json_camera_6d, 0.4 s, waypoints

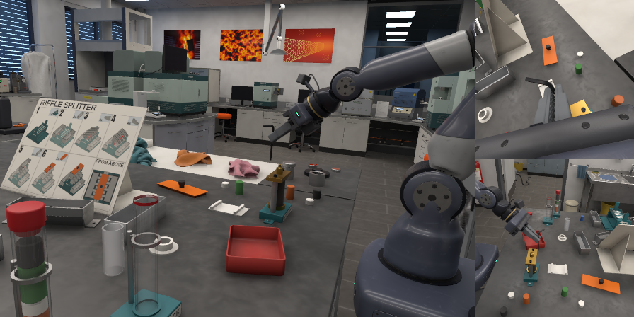R 97 -57 862, -68 49 55, 55 -16 82, 4. Base. Camera 341, 5 -97 -22
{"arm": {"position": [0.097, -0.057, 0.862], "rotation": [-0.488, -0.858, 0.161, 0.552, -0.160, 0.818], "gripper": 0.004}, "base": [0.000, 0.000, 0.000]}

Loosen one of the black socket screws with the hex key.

{"arm": {"position": [0.105, -0.060, 0.874], "rotation": [-0.344, -0.883, 0.320, 0.795, -0.092, 0.600], "gripper": 0.000}, "base": [0.000, 0.000, 0.000]}
